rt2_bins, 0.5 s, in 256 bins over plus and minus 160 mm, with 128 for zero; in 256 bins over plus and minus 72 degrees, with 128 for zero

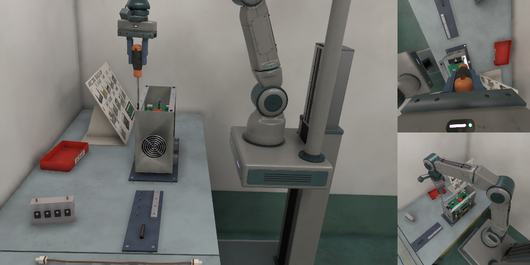R 521 110 412, 0 0 -100, 98 -19 0, 31. Base. Camera 388 1250 639, -6 -92 -38, -100 4 6

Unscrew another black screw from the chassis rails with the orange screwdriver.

0 128 127 138 128 128 128 205 128 128 128
